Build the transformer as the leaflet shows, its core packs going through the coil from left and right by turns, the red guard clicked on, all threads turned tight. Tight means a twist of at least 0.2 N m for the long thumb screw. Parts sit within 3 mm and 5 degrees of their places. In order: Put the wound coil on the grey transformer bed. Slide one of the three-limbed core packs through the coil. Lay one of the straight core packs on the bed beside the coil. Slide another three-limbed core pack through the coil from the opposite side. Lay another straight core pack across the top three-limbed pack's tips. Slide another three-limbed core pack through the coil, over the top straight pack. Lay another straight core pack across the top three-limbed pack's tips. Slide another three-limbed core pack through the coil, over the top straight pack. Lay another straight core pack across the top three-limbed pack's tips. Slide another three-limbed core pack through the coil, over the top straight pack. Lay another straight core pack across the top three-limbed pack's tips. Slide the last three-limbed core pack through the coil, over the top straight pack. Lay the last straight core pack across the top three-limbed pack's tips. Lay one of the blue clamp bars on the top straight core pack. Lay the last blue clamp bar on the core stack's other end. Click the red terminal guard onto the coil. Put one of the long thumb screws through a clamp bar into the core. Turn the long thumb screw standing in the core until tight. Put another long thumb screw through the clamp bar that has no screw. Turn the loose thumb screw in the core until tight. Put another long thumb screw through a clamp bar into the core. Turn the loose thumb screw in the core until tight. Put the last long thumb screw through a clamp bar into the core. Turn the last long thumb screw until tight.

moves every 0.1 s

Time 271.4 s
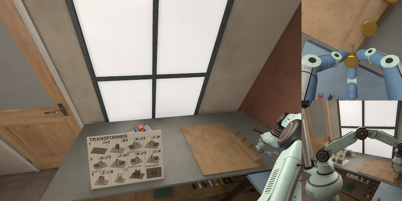C532 R680651349499600501599501515019t500483646i515508646m484510646e616560297

R500482500
R500482500
R500485500
R500492500
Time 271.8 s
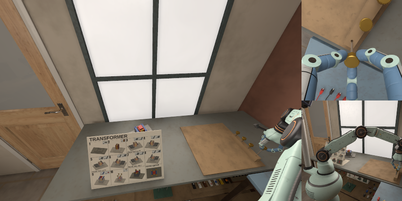C532 R680644349499600501599501515019t500483646i515508646m484510646e615558296

hold
hold
R497491501500499500500
R492483502500498500500
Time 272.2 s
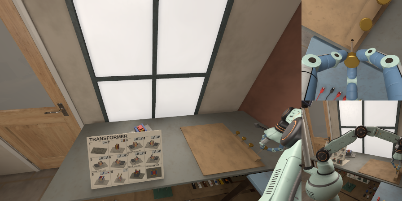C532 R679642349499600501599501515019t500483646i515508646m484510646e615557295

R481482505500495500500
R470487509500490500500m519487488
R460491512500486500500
R453494514500483500500
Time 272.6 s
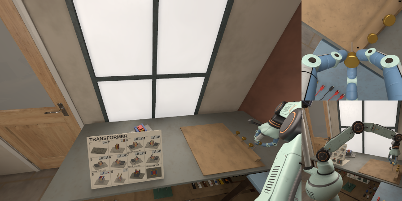C532 R667636352499600501596501529019t500483646i515508646m484509646e606547295

R449496515500480500500
R448498515500478501500
R448498515500477501500
R448498516500476501500
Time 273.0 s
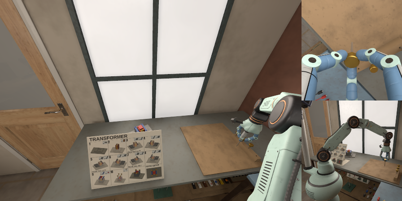C532 R647635358499600501584500555019t500483646i515508646m484509646e594538296

R448498516500474500500
R448499515500473500500
R448499515500473501500
R449498515500473501500
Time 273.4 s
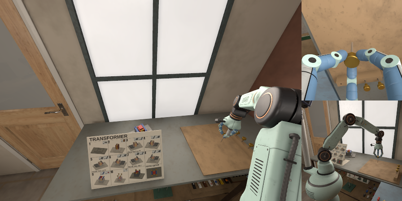C532 R621634365500600500551500586019t500483646i515508646m484509646e582533297

R448498516500471501500
R449498516500471501500
R449498515500471500500
R448498515500470500500
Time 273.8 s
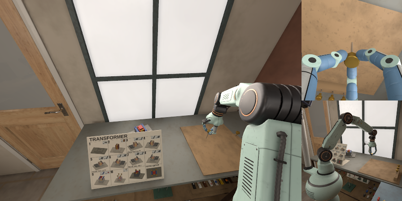C532 R598634372500600500509500600019t500483646i515508646m484509646e571531299

R449499515500470501500
R449499516500469501500
R448498515500469501500
R448498514500470501500
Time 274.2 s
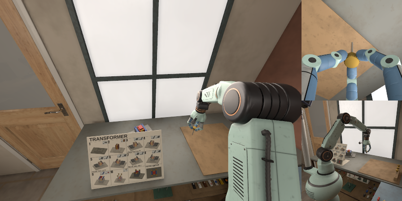C532 R574633378500600500462500593019t500483646i515508646m484509646e562531301

R447498512500470500500
R447499510500470500500
R447499508500470501500
R446498506500471501500
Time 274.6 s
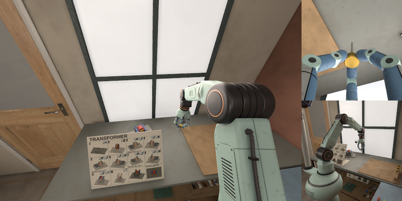C532 R551632382500600499425501566019t500483646i515508646m484509646e552532303

R446498503500471501500
R446498502500472501500
R446499502500473501500
R447499503500474501500
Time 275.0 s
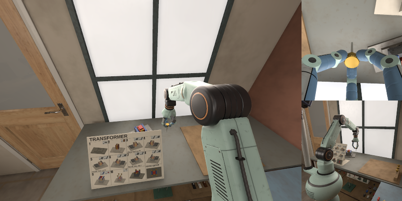C532 R527632383500600499404500528019t500483646i515508646m484509646e542534305

R446498503500475500500
R446498502500476500500
R446498502500477501500
R447499502500478501500
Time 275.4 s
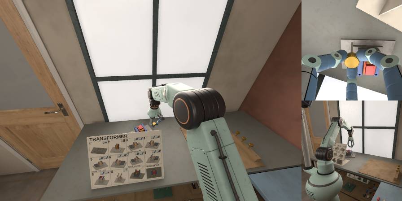C532 R502631383501600499400500491019t500483646i515508646m484509646e531539307

R449501502500481501500
R452502502500483501500
R460506502500487501500
R469511502500491500500
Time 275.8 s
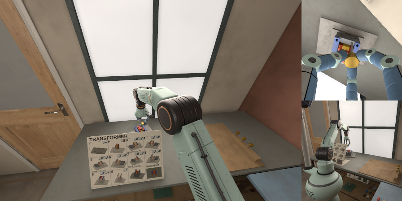C532 R483632383500600499406500467019t500483646i515508646m484509646e521547310

R481515501500494500500
R491515501
R498509500i480490488m520487487
R500503500
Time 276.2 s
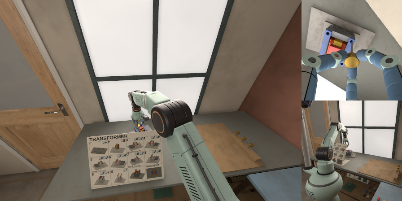C532 R476638384501600499408500460019t500483646i514509646m484509646e517552311

hold
hold
R500500500501500501500
R501502500502500501500
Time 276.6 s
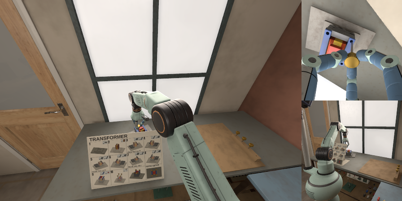C532 R476638384500600500408500460019t500483646i514509646m484509646e517551311

R501504501
R500505501
R500505500
R500505500
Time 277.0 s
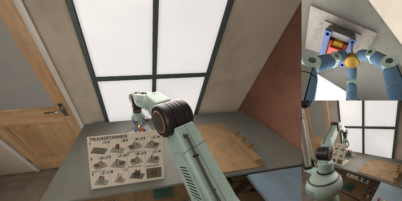C532 R476640384500600501408500460019t500483646i514509646m484509646e518551311

R500505500
R500505500
R500505500
R500505500
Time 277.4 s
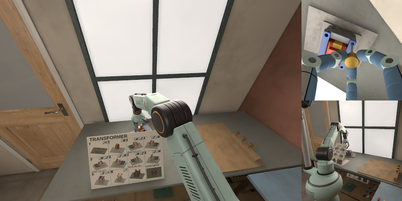C532 R476643384500600501408500460019t500483646i514509646m484509646e517552312

R500505500
R500505500
R500505500
R500506501
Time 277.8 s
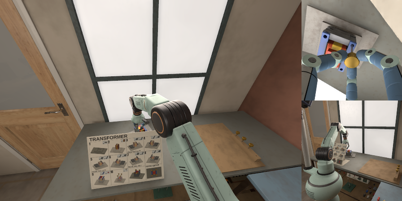C532 R476645384500600501408500460019t500483646i514509646m484509646e517553312

R500506501
R500505500
R500504500
R500505500
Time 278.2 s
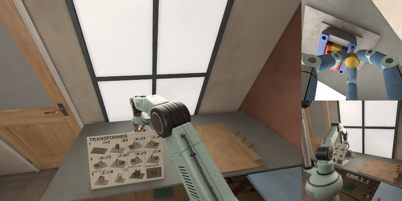C532 R476647384500600501408500460019t500483646i514509646m484509646e517554313

R500505500
R500505500
R500505500
R500506500
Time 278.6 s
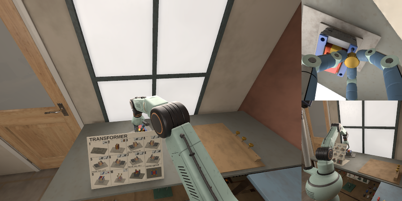C532 R476650384500600501408500460019t500483646i514509646m484509646e516555313

R500506500
R500505500
R500505500
R500505500
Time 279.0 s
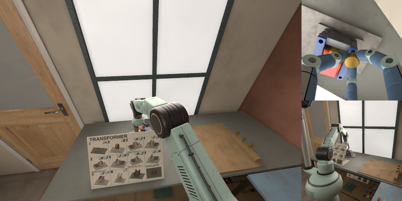C532 R476653384500600501408500460019t500483646i514509646m484509646e516556314

R500505500i481489489
R500505500
R500504500
R500501500501500500500
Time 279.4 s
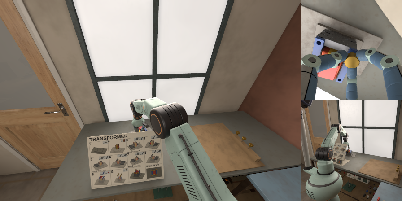C532 R476654384500600501408500460019t500484646i515509646m484510646e516557315

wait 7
Rt500509496i488493494m513491493
Rt500502499i498499499m502498499
Rt500498500i501501500m499501500
Rt500497500i503502500m497501500
Ri502501500m498501500
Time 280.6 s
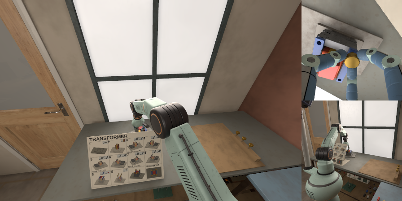C532 R476654384500600501408500460023t500481646i516510646m482511646e516556314

hold
R500498501t500499500i501501500
R499494501499500500500t500498500i502501500
R499491501498501500500
